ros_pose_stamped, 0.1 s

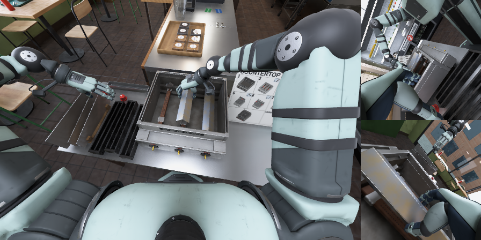R 523 -30 922, 0 0 -100, 17 98 0, 51, tips 12 6 105, 21 70 105, 5 70 105, -8 36 47. L 456 336 996, 16 -11 -98, 15 98 -9, 81, tips 13 10 103, 18 -89 104, 3 -89 105, -11 -90 102. Base. Head 0 60. Camera 122 2 1388, 49 0 -87, 0 -100 0
right_pose: {position: {x: 0.5225, y: -0.0300, z: 0.9222}, orientation: {x: 0.087, y: 0.996, z: 0.002, w: 0.001}}
right_gripper: {position: 0.0514}
right_thumb: {thumb_x: 0.0121, thumb_y: 0.0057, thumb_z: 0.1046}
right_index: {index_x: 0.0208, index_y: 0.0695, index_z: 0.1051}
right_middle: {middle_x: 0.0047, middle_y: 0.0698, middle_z: 0.1048}
right_ring: {ring_x: -0.0083, ring_y: 0.0358, ring_z: 0.0467}
left_pose: {position: {x: 0.4561, y: 0.3359, z: 0.9956}, orientation: {x: 0.074, y: 0.993, z: -0.051, w: 0.082}}
left_gripper: {position: 0.0806}
left_thumb: {thumb_x: 0.0126, thumb_y: 0.0103, thumb_z: 0.1033}
left_index: {index_x: 0.0177, index_y: -0.0890, index_z: 0.1043}
left_middle: {middle_x: 0.0034, middle_y: -0.0895, middle_z: 0.1053}
left_ring: {ring_x: -0.0106, ring_y: -0.0901, ring_z: 0.1021}
base: {forward: 0.0000, left: 0.0000, turn_left: 0.000}
head: {pan: 0.002, tilt: 1.051}

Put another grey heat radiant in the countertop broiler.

right_pose: {position: {x: 0.5218, y: -0.0300, z: 0.9196}, orientation: {x: 0.087, y: 0.996, z: 0.002, w: 0.003}}
right_gripper: {position: 0.0369}
right_thumb: {thumb_x: 0.0156, thumb_y: 0.0476, thumb_z: 0.0926}
right_index: {index_x: 0.0186, index_y: 0.0459, index_z: 0.1001}
right_middle: {middle_x: 0.0057, middle_y: 0.0488, middle_z: 0.0988}
right_ring: {ring_x: -0.0083, ring_y: 0.0359, ring_z: 0.0466}
left_pose: {position: {x: 0.4557, y: 0.3360, z: 0.9957}, orientation: {x: 0.074, y: 0.993, z: -0.050, w: 0.083}}
base: {forward: -0.0001, left: 0.0001, turn_left: 0.000}
